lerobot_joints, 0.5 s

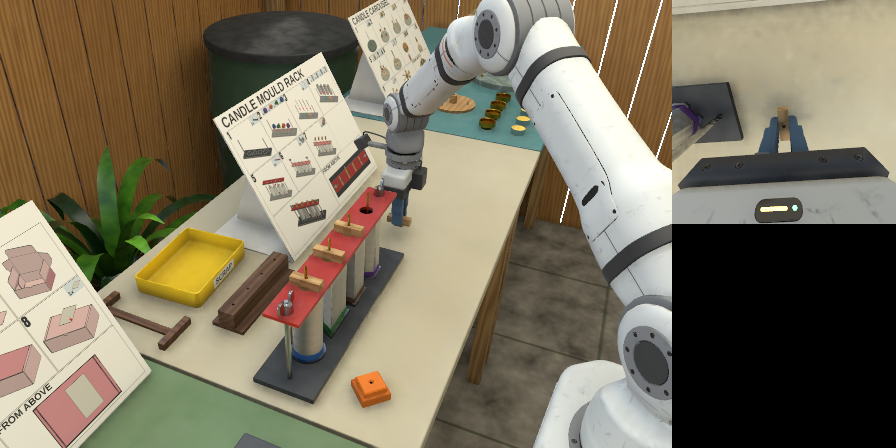R joints 41 56 76 0 48 -47, 551 -426 40, -1 0 -100, 11 -99 0, 14. Torso joints 545. Base. Camera 150 509 686, 42 -72 -55, -86 -51 1
{"j1.pos": 40.8, "j2.pos": 56.2, "j3.pos": 76.3, "j4.pos": -0.3, "j5.pos": 47.9, "j6.pos": -47.1, "grip.pos": 12, "t1.pos": 544.7, "forward.pos": 0.0, "left.pos": 0.0, "turn_left.pos": 0.0}

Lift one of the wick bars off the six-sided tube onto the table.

{"j1.pos": 40.9, "j2.pos": 58.4, "j3.pos": 75.9, "j4.pos": -0.4, "j5.pos": 46.0, "j6.pos": -47.0, "grip.pos": 0, "t1.pos": 544.6, "forward.pos": -0.1, "left.pos": 0.0, "turn_left.pos": 0.0}
